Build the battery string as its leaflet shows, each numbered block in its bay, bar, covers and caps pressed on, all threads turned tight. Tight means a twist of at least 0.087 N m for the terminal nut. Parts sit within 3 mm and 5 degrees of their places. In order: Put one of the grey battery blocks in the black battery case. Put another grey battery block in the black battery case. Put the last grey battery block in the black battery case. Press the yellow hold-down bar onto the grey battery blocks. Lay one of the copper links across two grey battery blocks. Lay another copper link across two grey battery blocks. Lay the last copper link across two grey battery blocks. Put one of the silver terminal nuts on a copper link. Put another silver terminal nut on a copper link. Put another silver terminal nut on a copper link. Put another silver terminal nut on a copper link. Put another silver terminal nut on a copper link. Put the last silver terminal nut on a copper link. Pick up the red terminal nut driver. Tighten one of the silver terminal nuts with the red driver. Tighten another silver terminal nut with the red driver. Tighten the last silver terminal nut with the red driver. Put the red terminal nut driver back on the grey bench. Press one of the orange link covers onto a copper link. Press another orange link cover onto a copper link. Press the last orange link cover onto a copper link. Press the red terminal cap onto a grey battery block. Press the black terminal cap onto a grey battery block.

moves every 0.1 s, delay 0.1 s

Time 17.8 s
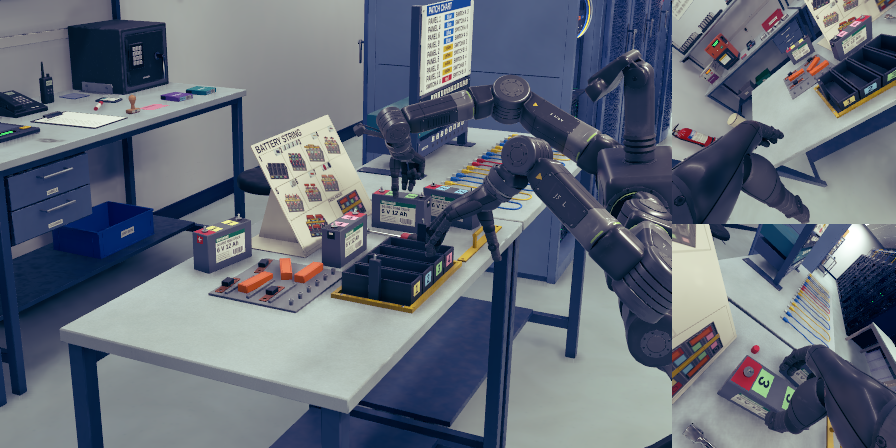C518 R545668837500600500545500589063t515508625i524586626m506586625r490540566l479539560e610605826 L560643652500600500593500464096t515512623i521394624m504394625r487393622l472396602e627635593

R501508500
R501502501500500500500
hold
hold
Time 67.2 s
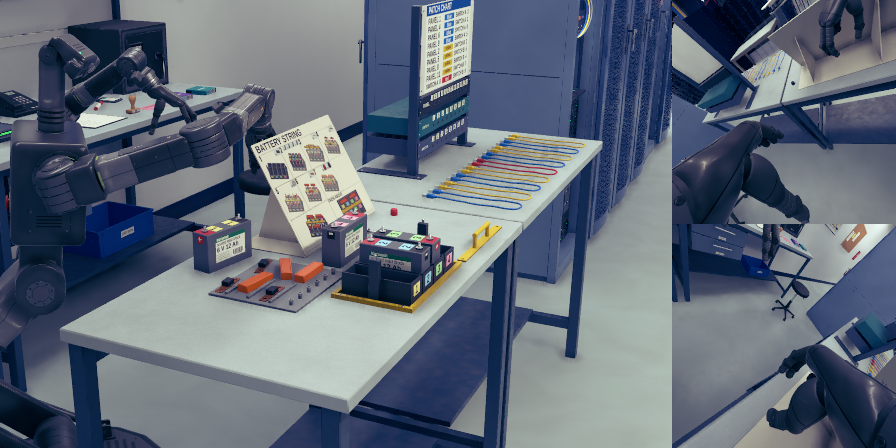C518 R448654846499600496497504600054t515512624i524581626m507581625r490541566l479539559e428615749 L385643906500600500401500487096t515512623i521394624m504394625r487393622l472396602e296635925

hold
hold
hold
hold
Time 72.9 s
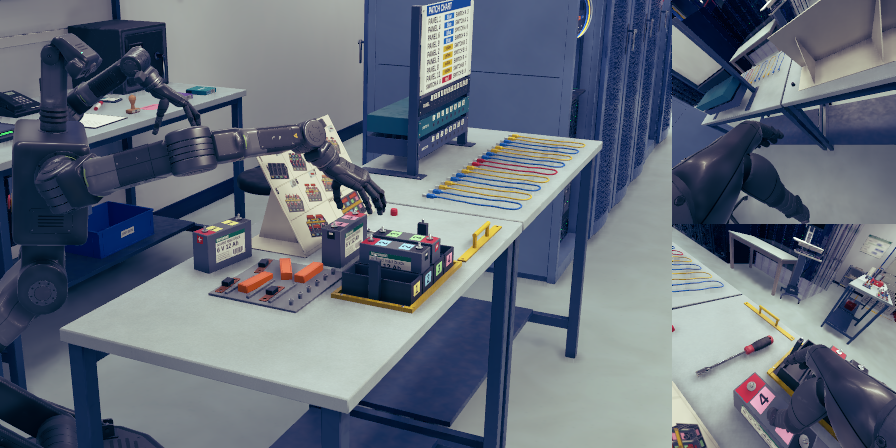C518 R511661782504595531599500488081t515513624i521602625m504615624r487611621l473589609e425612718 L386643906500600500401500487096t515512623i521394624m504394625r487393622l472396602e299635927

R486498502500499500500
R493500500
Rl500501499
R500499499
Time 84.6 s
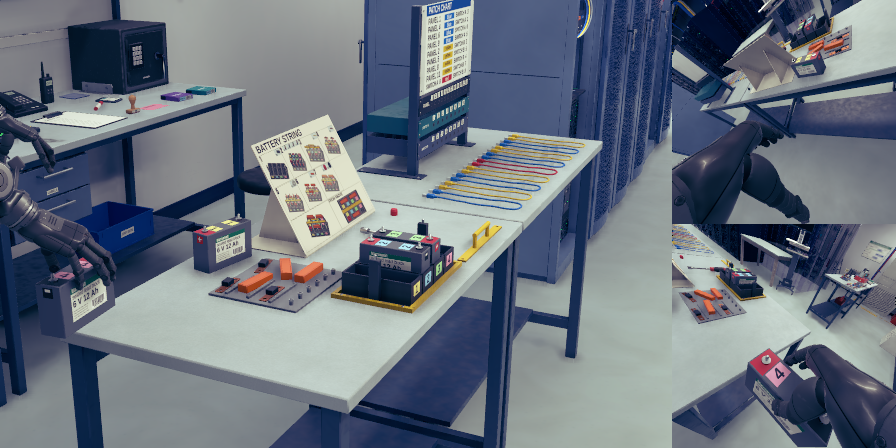C518 R385644623500595531600499502063t512526625i522593627m504615624r487611621l466569611e330641549 L311643792500600500403500476096t515512623i521394624m504394625r487393622l472396602e222635803

B464467506
B468470506
B472474505
B477478504
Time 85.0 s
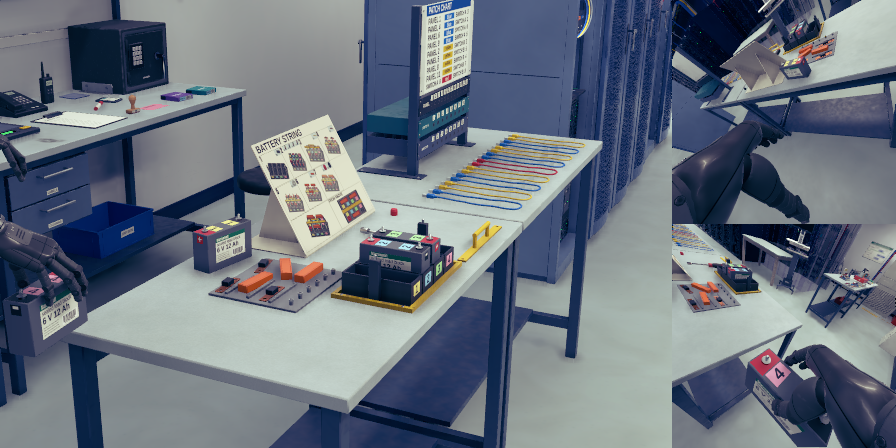C518 R377644606499595530600499504063t512526625i522593627m504615624r487611621l466569611e324640531 L300643774500600500404500474096t515512623i521394624m504394625r487393622l472396602e211635782

B482483503
B487487503
B491492501
hold
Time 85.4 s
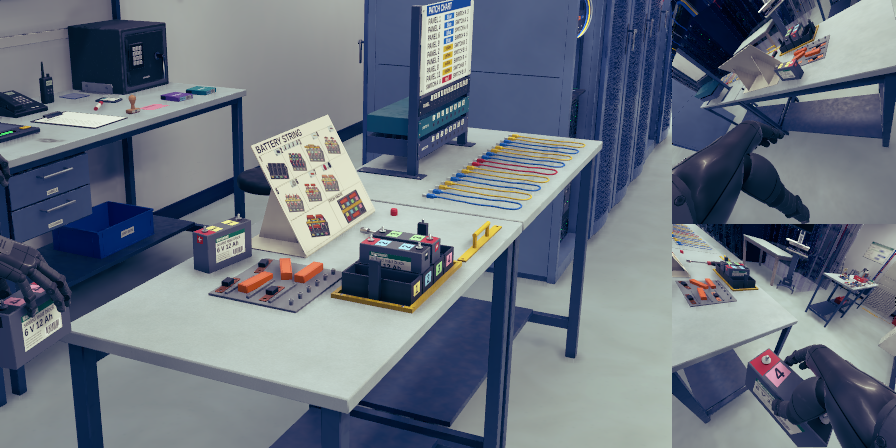C518 R374644597499595531600499505063t512526625i522593627m504615624r487611621l466569611e321640521 L295643763500600500404500473096t515512623i521394624m504394625r487393622l472396602e205635771

hold
hold
hold
hold
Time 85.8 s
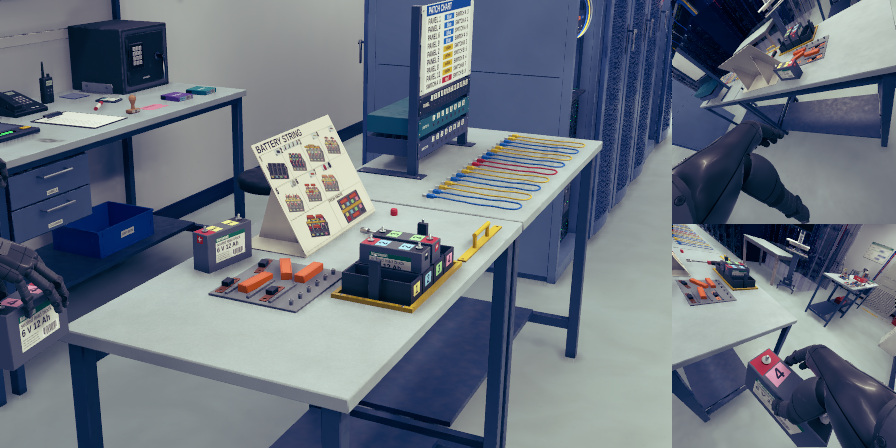C518 R373644596499595530600499505063t512526625i522593627m504615624r487611621l466569611e320640520 L294643763500600500404500473096t515512623i521394624m504394625r487393622l472396602e205635770

hold
hold
hold
hold
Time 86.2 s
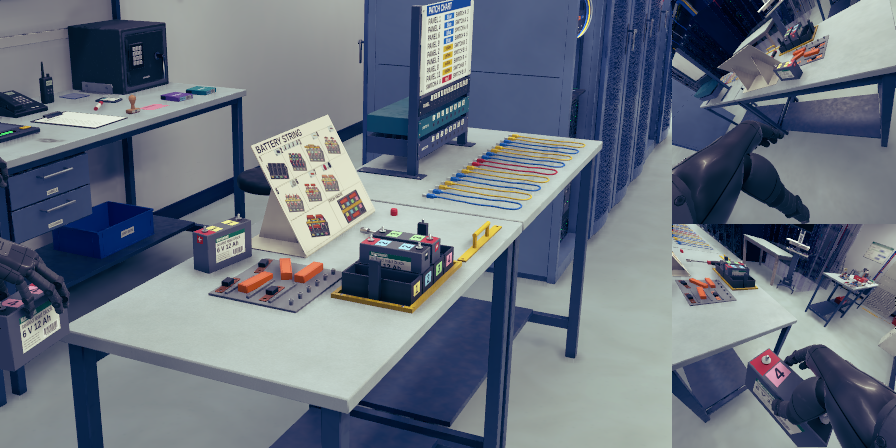C518 R374644596499595530600499505063t512526625i522593627m504615624r487611621l466569611e320641520 L294643762500600500404500473096t515512623i521394624m504394625r487393622l472396602e205635770

B501499500
B503495501
B507489502
B511483502
B515477503
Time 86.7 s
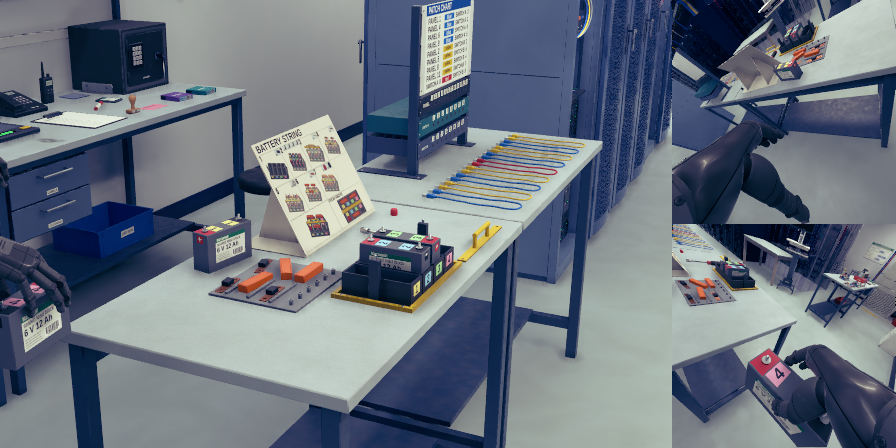C518 R375643596499595530600499506063t512526625i522593627m504615624r487611621l466569611e323641519 L295643762500600500404500472096t515512623i521394624m504394625r487393622l472396602e207635769

B518471504
B522465505
B524461505
B527457506
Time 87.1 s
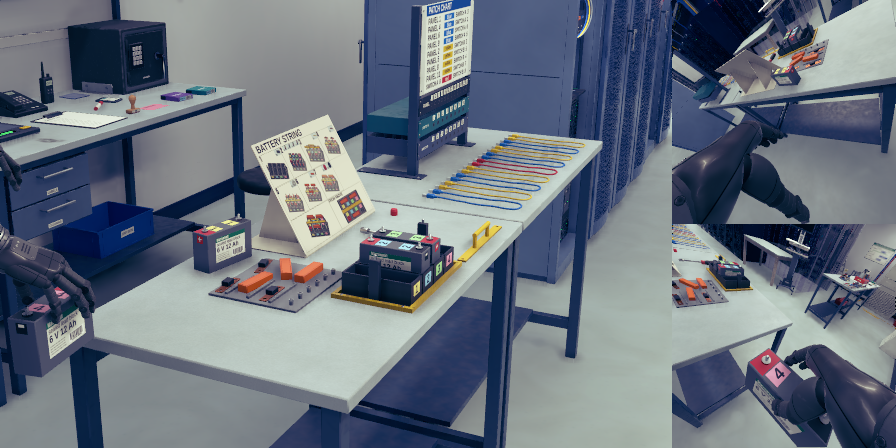C518 R388643589499595530600499507063t512526625i522593627m504615624r487611621l466569611e336641512 L306643755500600500404500471096t515512623i521394624m504394625r487393622l472396602e217635761

B530453507
B533449508
B535446508
B537443508
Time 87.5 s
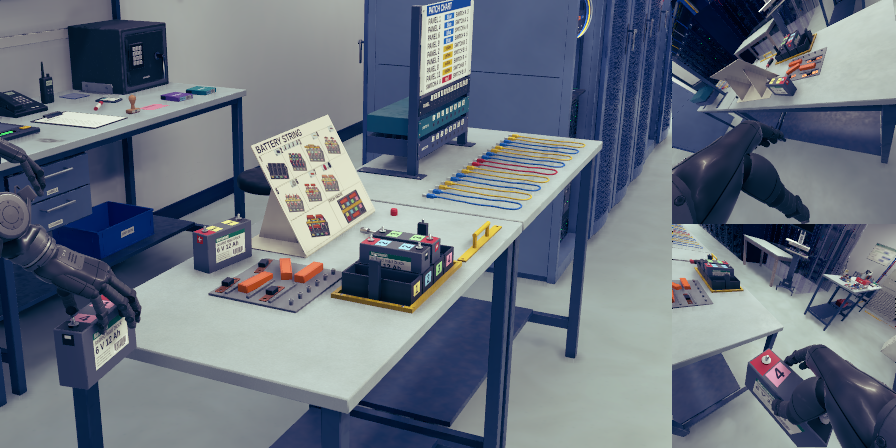C518 R408643580498595530600499509063t512526625i522593627m504615624r487611621l466569611e358641502 L324643743500600500405500469096t515512623i521394624m504394625r487393622l472396602e234635748

B538441508
B539438509
B540437509
B540438509
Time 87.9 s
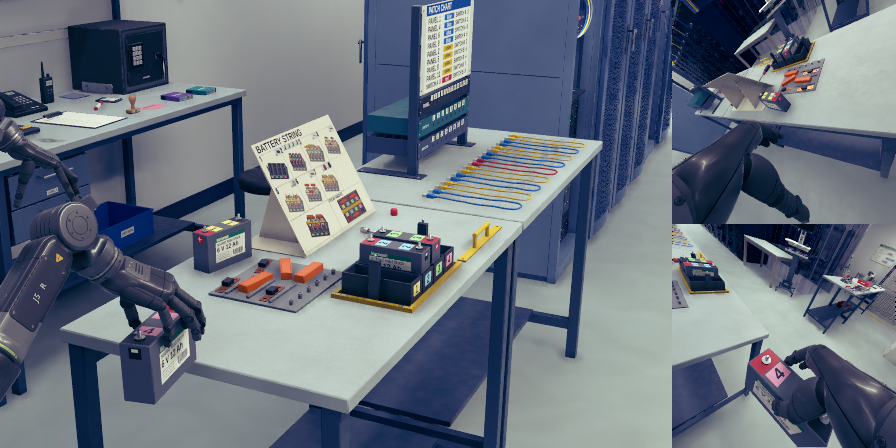C518 R435643568497595530599499511063t512526625i522593627m504615624r487611621l466569611e387641489 L347643730500600500406500467096t515512623i521394624m504394625r487393622l472396602e257635732

B541437509
B539439509
B539440509
B538441508
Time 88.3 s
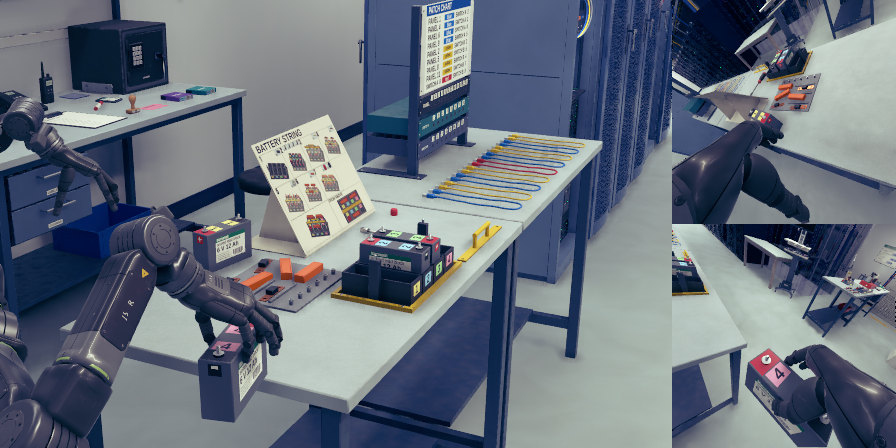C518 R465644556496595530599500514063t512526625i522593627m504615624r487611621l466569611e418641476 L372643715500600500406500465096t515512623i521394624m504394625r487393622l472396602e282635716

B536443508
B534446508
B533449508
B530453506
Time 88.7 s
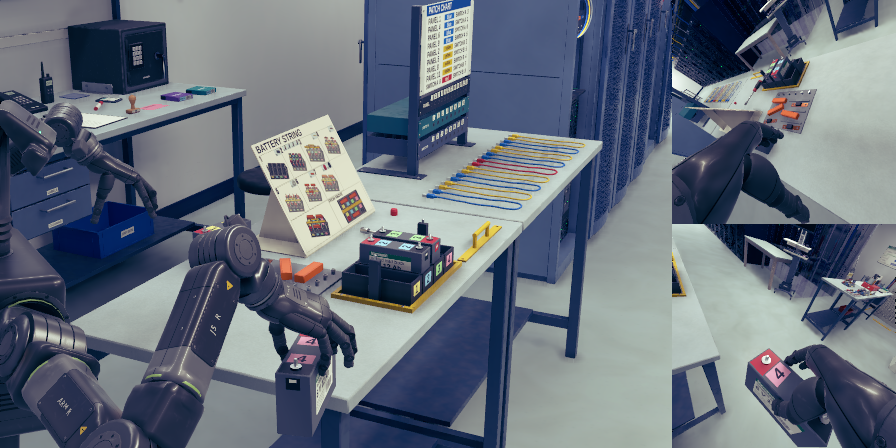C518 R491644547496595530599499516063t512526625i522593627m504615624r487611621l466569611e446640465 L394643703500600500407500462096t515512623i521394624m504394625r487393622l472396602e304635701

B527458506
B524462505
B521467505
B518472504
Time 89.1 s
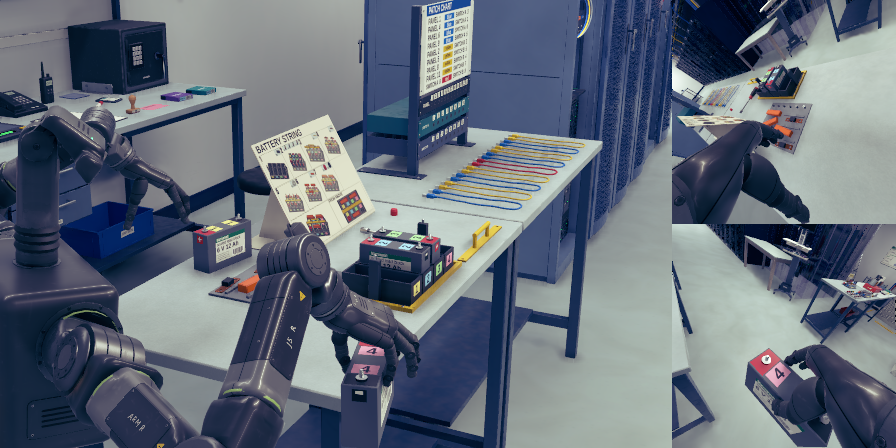C518 R512644540495595530598500518063t512526625i522593627m504615624r487611621l466569611e468640458 L412643695500600500408500461096t515512623i521394624m504394625r487393622l472396602e322635691

B514478503
B510484502
B507489502
hold
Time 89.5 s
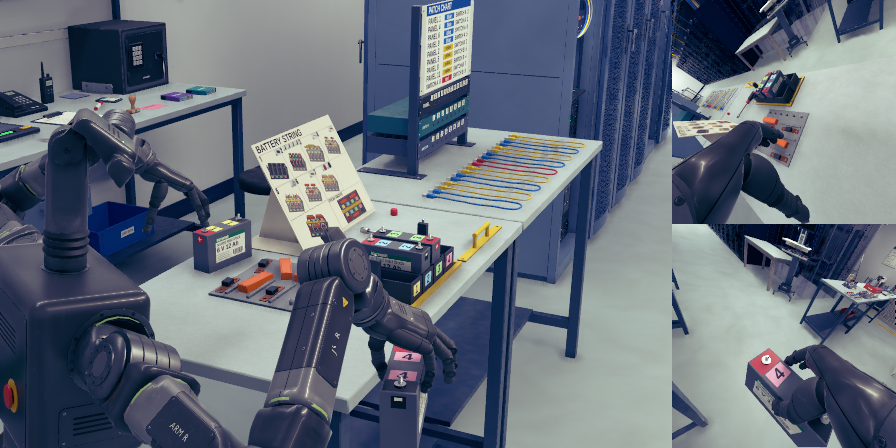C518 R523644536495595530598500519063t512526625i522593627m504615624r487611621l466569611e480640453 L422643690500600500408500460096t515512623i521394624m504394625r487393622l472396602e331635685

hold
hold
Lt500488501i500503501m500491499r500496499l500509505
Lt499484502l500513506
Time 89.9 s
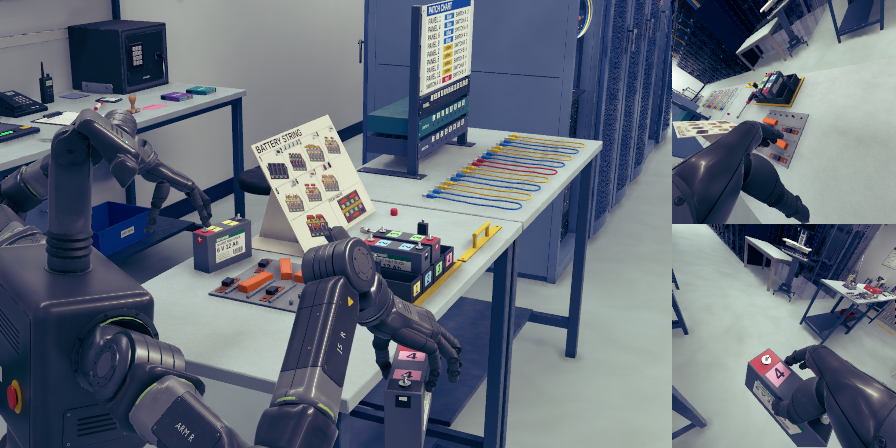C518 R523643536495595530598499519063t512526625i522593627m504615624r487611621l466569611e482640453 L422643690500600500409500459096t515512623i521394624m504394625r487393622l472396602e332635684

Lt499482501l500513506
Lt500485499l501509503
Lt501490499
hold
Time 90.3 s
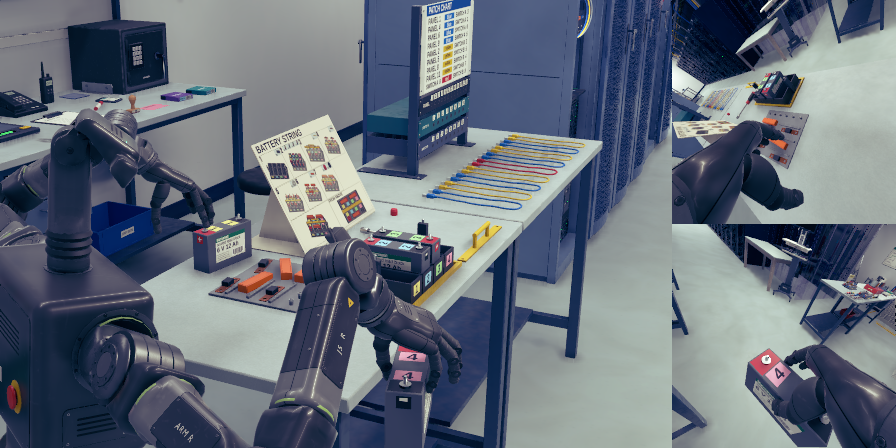C518 R524644536495595530598499519063t512526625i522593627m504615624r487611621l466569611e481641453 L422643689500600500409500460086t514492625i521397625m504385624r487389621l472410609e333635685

hold
hold
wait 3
L498500502
hold
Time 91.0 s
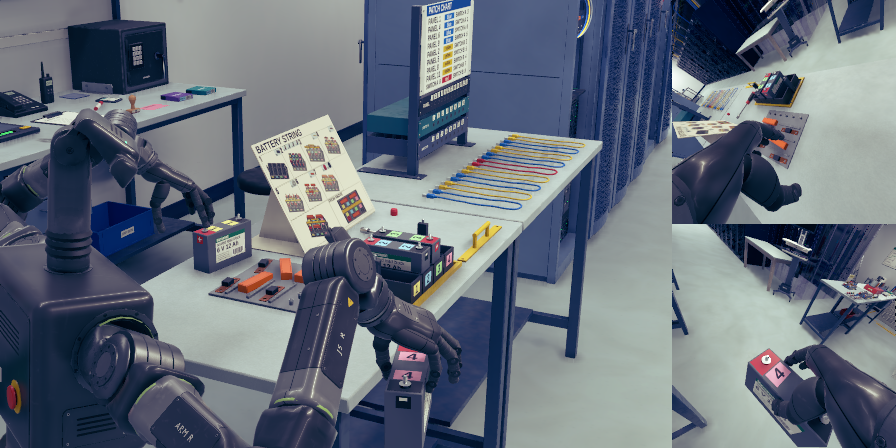C518 R524644536495595530598499519063t512526625i522593627m504615624r487611621l466569611e481641453 L422643689500600500409500460081t515487624i521397625m504385624r487389621l473412609e333635685

L498500502
L498500501
hold
L499498501
L499487502500499500500
L499477506499497500500
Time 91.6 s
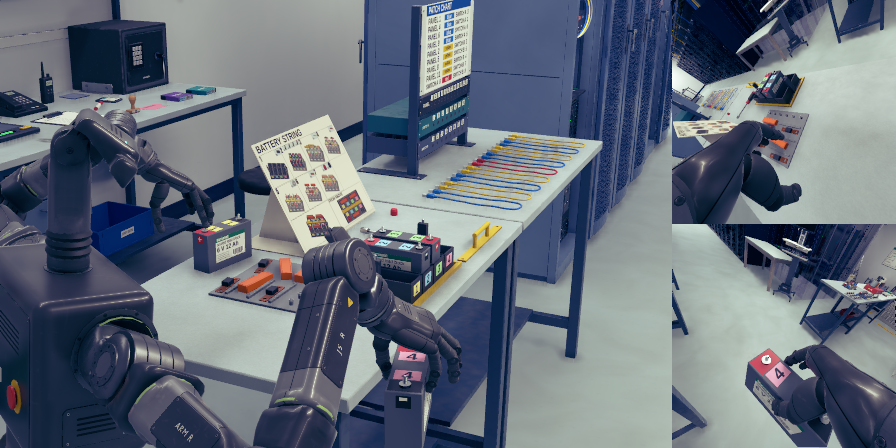C518 R524644536495595530598499519063t512526625i522593627m504615624r487611621l466569611e481641453 L422643690500600500409500460081t515487624i521397625m504385624r487389621l473412609e332635685

L501485524498487499500
L504500543496477497500
L505511554496471497500
L505515557496469496500
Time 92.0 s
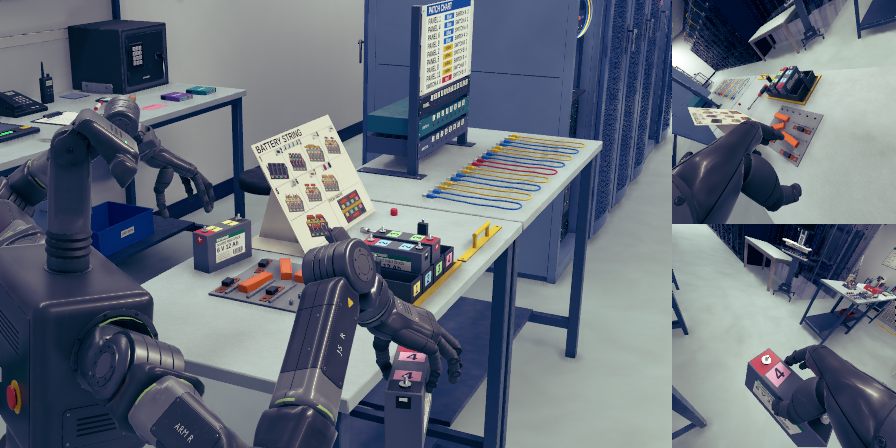C518 R524644535495595530598499519063t512526625i522593627m504615624r487611621l466569611e481641453 L423638699502600497417500444081t515487624i521397625m504385624r487389621l473412609e336634687

L506517558497468495500
L506517557497468495500
L505516557498468495500
L505517556499468495500
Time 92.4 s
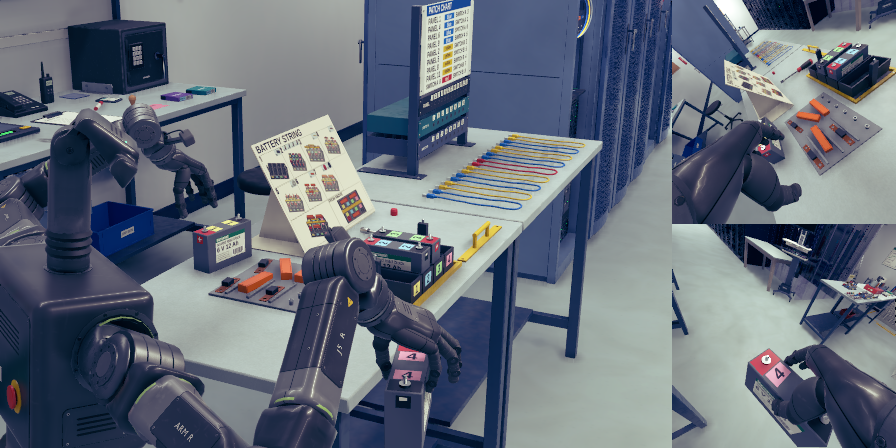C518 R524644536495595530598499519063t512526625i522593627m504615624r487611621l466569611e481641453 L426644722510599493450499414081t515487624i521397625m504385624r487389621l473412609e341634689

L505517556499467494500
L506517556500468494500e525496509
L505517556501468494500
L505516555502468494500
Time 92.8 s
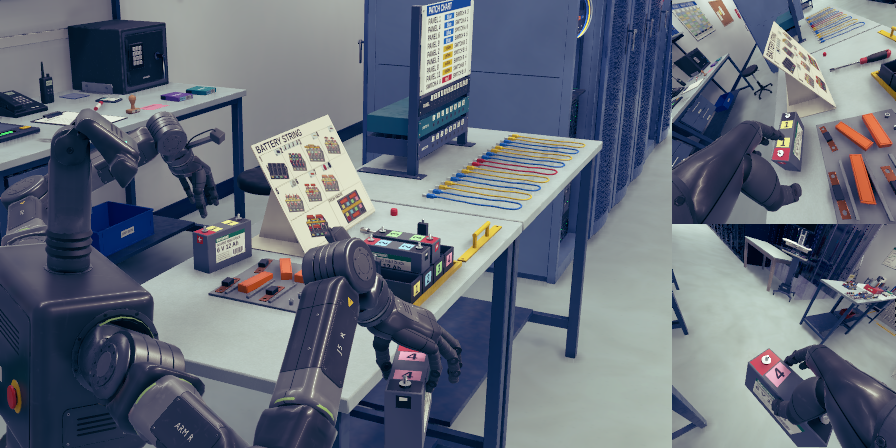C518 R524644536495595530598499519063t512526625i522593627m504615624r487611621l466569611e481641453 L430652746520598497494499400081t515487624i521397625m504385624r487389621l473412609e351633692

L506517554502468494500
L506515552503470495500
L504512542503475496500
L502509530503482497500
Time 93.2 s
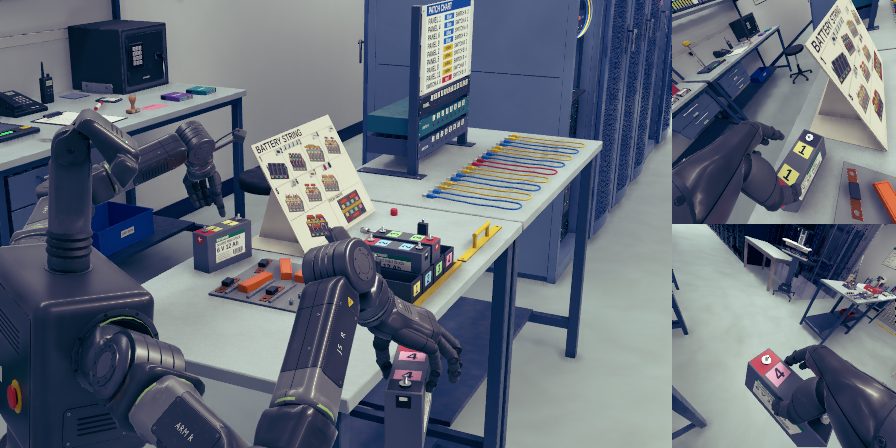C518 R524644536495595530598499519063t512526625i522593627m504615624r487611621l466569611e481641453 L433658768526596509537499407081t515487624i521397625m504385624r487389621l473412609e367633695

L500504515502490498500
hold
hold
hold
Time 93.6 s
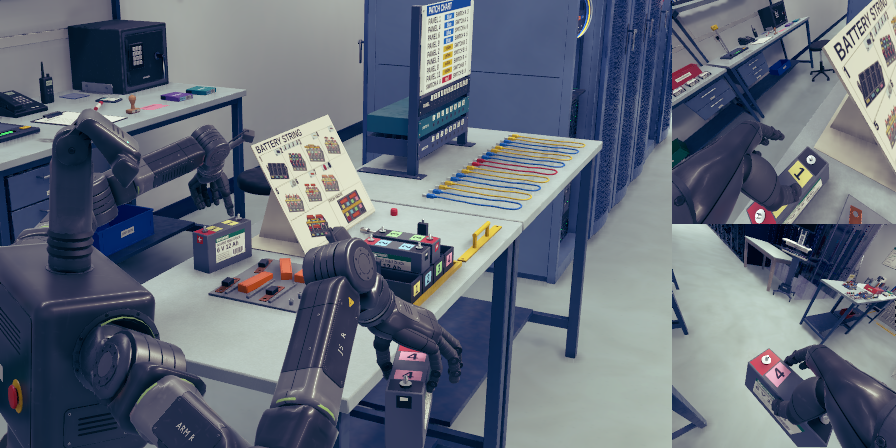C518 R524644536495595530598499519063t512526625i522593627m504615624r487611621l466569611e481641453 L434661776527595516552499415081t515487624i521397625m504385624r487389621l473412609e376633696

hold
L499500501
hold
hold
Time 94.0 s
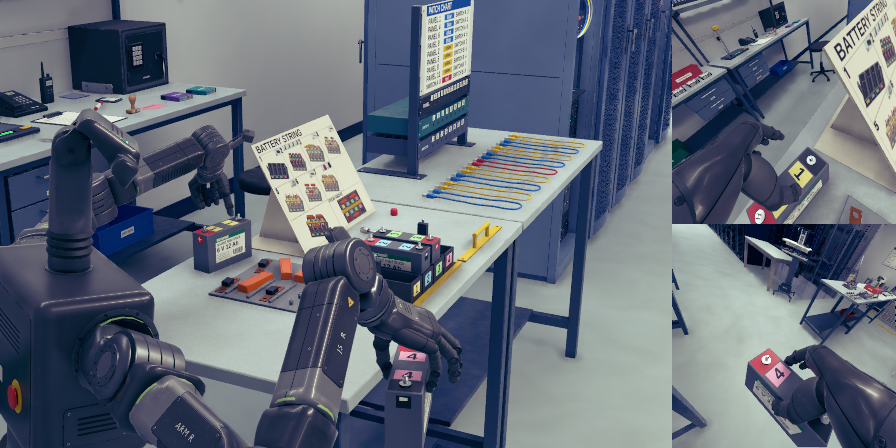C518 R524644536495595530598499519063t512526625i522593627m504615624r487611621l466569611e481641453 L434661777527595516552500415081t515487624i521397625m504385624r487389621l473412609e376633696

hold
L500505494
L502511490
L502514489500499500500
L501514492
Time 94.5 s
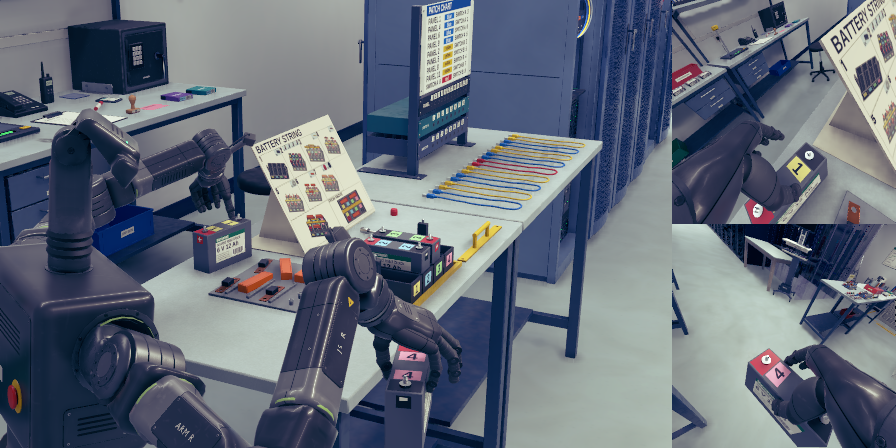C518 R524644536495595530598499519063t512526625i522593627m504615624r487611621l466569611e481641453 L435663774527595516552500415081t515487624i521397625m504385624r487389621l473412609e375634696

L501514495
L499515498
L498513500
L498512500500500500500
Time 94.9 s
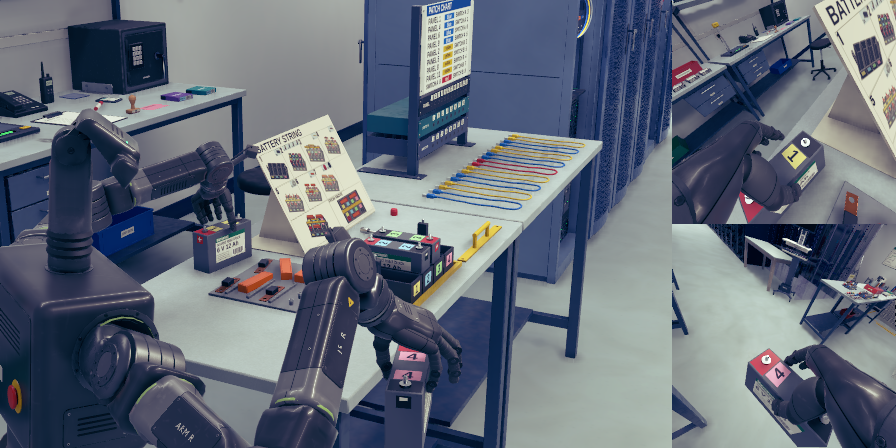C518 R524644536495595530598500519063t512526625i522593627m504615624r487611621l466569611e481641453 L436669772527595517553500415081t515487624i521397625m504385624r487389621l473412609e373636696

L498507500
hold
hold
hold
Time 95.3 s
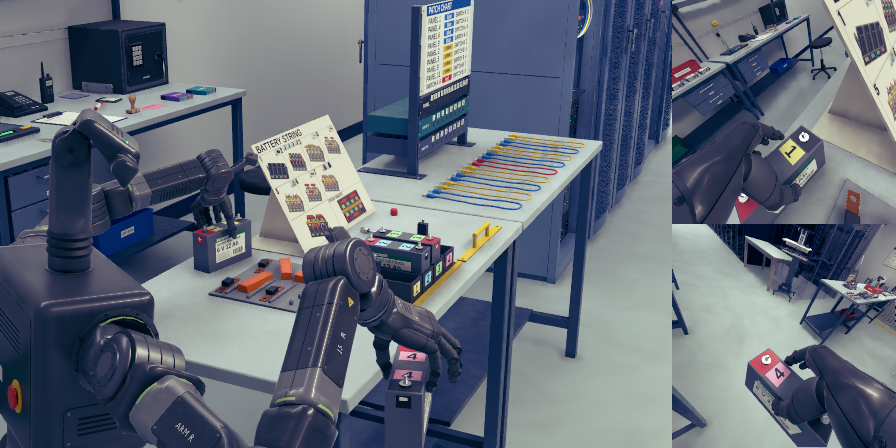C518 R524644536495595530598499519063t512526625i522593627m504615624r487611621l466569611e481641453 L436673772526595517553500415081t515487624i521397625m504385624r487389621l473412609e373638696

hold
Lt500482501i500498499l498501500
Lt499478500i501506502l497513502
Lt501473497i501517504l498515502
Lt499490499i501517503l499515501
L496500502t500475494i501517502l501515500
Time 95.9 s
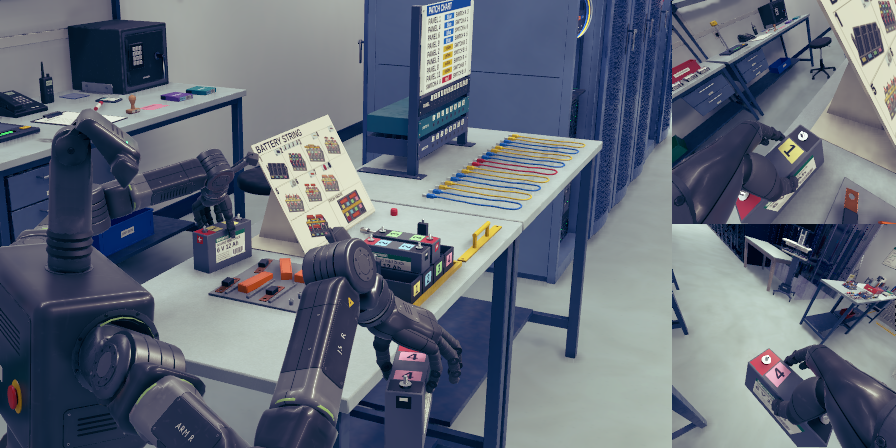C518 R524644535495595530598500519063t512526625i522593627m504615624r487611621l466569611e481641453 L437673772527595516553500415065t515474625i522403627m504385624r487389621l470423611e373638696

Lt501465487i501517502l501515499
Lt500463487i501517501l502514498
Lt499464486i501517501l502514498
Lt497464486l502514498
Lt496463486
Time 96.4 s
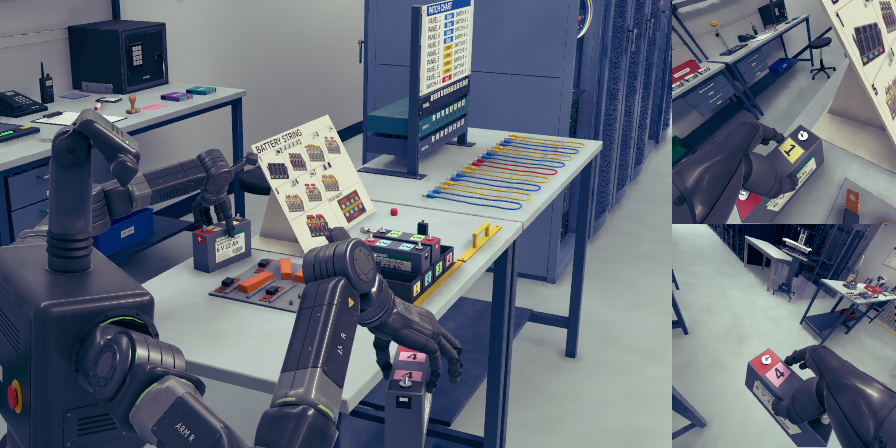C518 R524644536495595530598500519063t512526625i522593627m504615624r487611621l466569611e481641453 L436673772526595516553500415063t515475626i523408628m504385624r487389621l468432612e373638696

Ll503513498
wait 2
L497496500e500495500
L497491500
L498487501
L498482500
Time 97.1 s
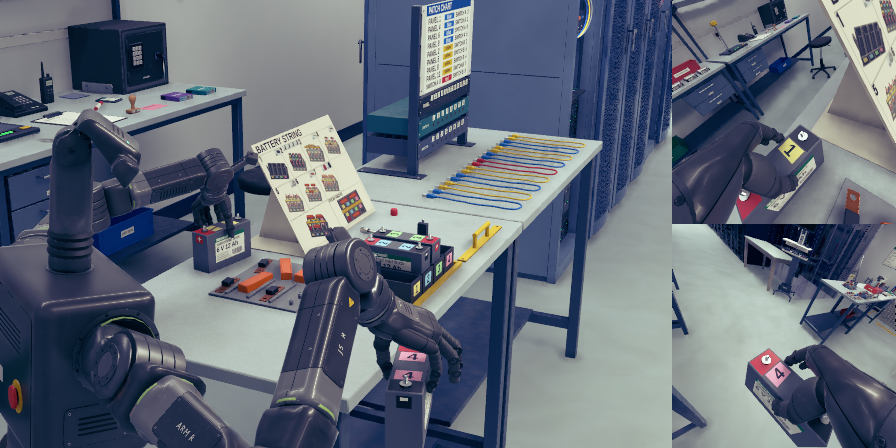C518 R524644536495595530598500519063t512526625i522593627m504615624r487611621l466569611e481641453 L436672772526595516553500415063t514475626i522408628m504385624r487389621l468432612e373637696

L499474499
L499469497
L499465496
L499470496
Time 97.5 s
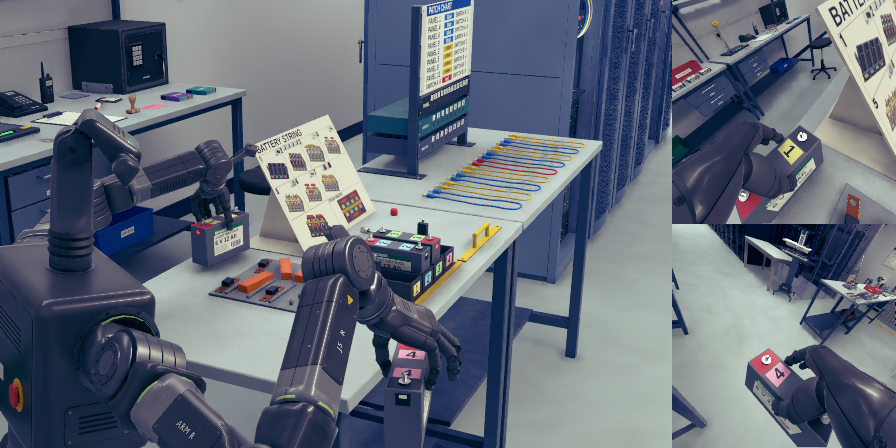C518 R524643537495595530598499519063t512526625i522593627m504615624r487611621l466569611e481641453 L436667773527595516553499415063t513475626i522408628m504385624r487389621l466432612e373635696

L499479497
L499490498500500501500
hold
hold
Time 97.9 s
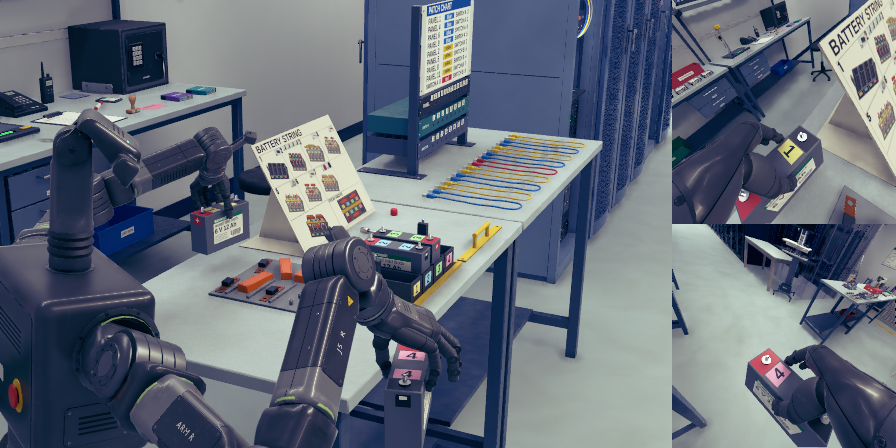C518 R524644536495595530598499519063t512526625i522593627m504615624r487611621l466569611e481641453 L436661772527595516553500415063t513475626i522408628m504385624r487389621l466432612e374633696

L498492497
hold
L498487497500500501500
L498478497
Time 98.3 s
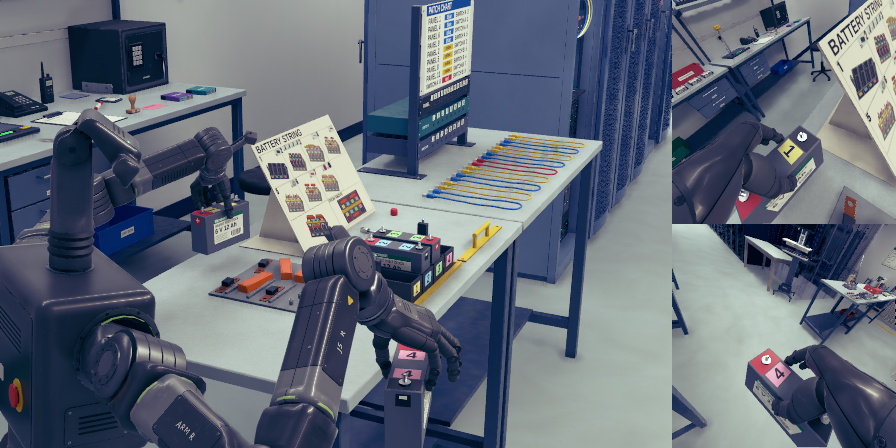C518 R524644536495595530598499519063t512526625i522593627m504615624r487611621l466569611e481641453 L436661773527595516553500415063t513475626i522408628m504385624r487389621l466432612e374633696

L501470493
L505468486
L511471477500501501500
L515479470e504491498
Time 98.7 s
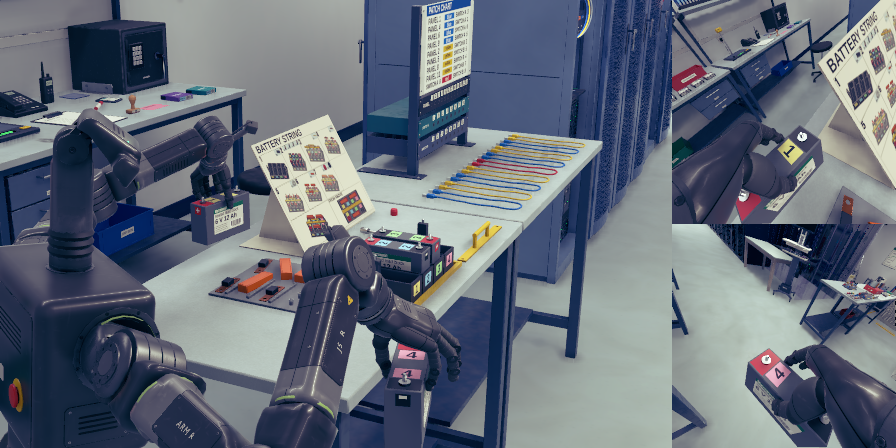C518 R524644536495595530598499519063t512526625i522593627m504615624r487611621l466569611e481641453 L437653771526595516553500415063t513475626i522408628m504385624r487389621l466432612e376630695

Re501494501 L518485466500501501500e503495499
Re500495501 L518487466e505497499
Re501496501 L517488466499501501500e507497499
L517487466e508494498
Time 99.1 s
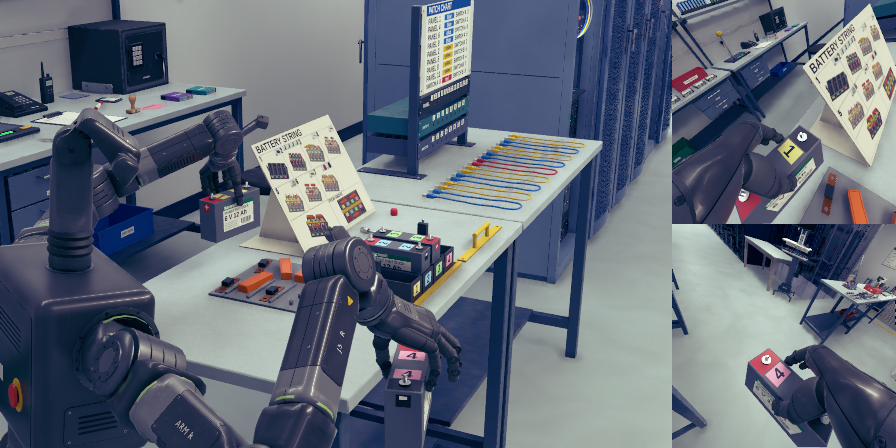C518 R524644536495595530598500519063t512526625i522593627m504615624r487611621l466569611e481640453 L444649758526595516552500415063t513475626i522408628m504385624r487389621l466432612e377628695

L517487467500501501500e511493498
L517487466
L517487466499501500500
L516488466
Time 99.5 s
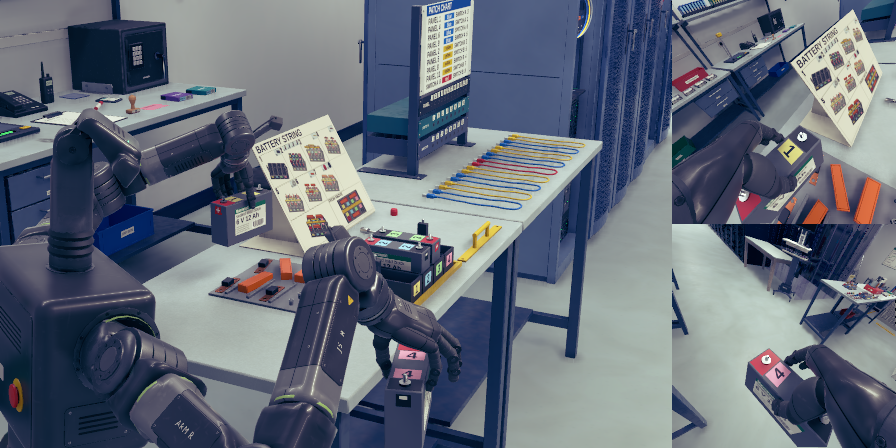C518 R524643536495595530598499519063t512526625i522593627m504615624r487611621l466569611e481640453 L453646745526595516551500414063t513475626i522408628m504385624r487389621l466432612e380627695

L517487467500501501500
L517487467500501501500
L517488467e516489495
Re502501502 L516488466499501501500e515483494
